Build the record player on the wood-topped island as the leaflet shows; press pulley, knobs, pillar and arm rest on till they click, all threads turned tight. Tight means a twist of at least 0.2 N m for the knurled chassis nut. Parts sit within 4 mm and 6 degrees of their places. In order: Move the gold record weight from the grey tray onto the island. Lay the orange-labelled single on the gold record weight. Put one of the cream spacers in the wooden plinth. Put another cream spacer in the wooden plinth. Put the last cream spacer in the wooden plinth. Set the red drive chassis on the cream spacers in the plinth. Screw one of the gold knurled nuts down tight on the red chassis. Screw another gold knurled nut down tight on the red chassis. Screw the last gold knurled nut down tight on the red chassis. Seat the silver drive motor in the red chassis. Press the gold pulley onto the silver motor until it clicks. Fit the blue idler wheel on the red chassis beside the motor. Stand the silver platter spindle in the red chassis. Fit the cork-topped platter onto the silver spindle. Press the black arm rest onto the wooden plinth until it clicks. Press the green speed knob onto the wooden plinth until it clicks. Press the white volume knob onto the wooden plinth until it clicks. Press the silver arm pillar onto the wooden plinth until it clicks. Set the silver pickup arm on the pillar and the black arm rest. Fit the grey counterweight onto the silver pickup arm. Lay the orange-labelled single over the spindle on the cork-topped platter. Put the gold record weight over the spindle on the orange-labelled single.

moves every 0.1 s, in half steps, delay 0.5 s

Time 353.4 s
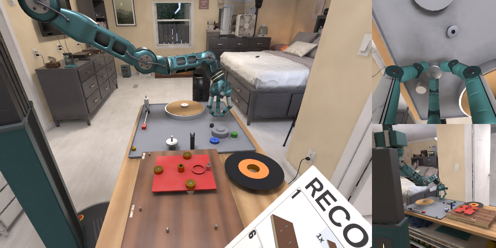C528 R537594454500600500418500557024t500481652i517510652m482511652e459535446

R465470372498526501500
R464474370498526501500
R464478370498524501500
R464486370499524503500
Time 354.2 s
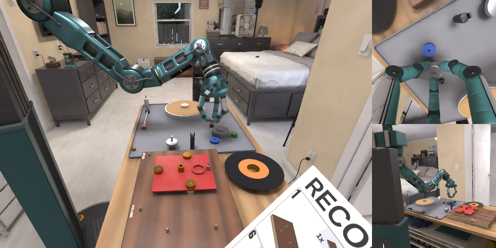C528 R524580409501600500439500579024t500481652i517510652m482511652e451547424

R467498387500522500500
R475504409500518500500
R483512435497512499500
R490516463497506499500
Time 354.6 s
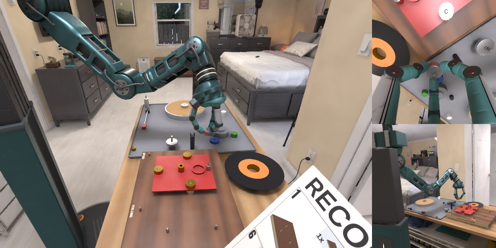C528 R516577382501600500454500589024t500481652i517510652m482511652e449548412

R496510483
R499504496500502500500
hold
hold
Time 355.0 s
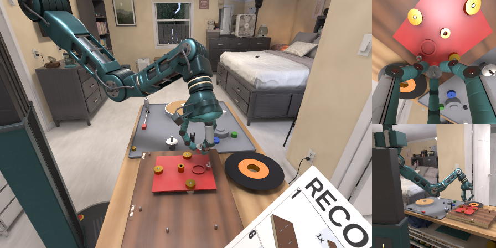C528 R510577360500600501468499595024t500481652i517510652m482511652e448545400

R500500500
R498504501498500501500
R498508501497500502500
R500512500497500502500
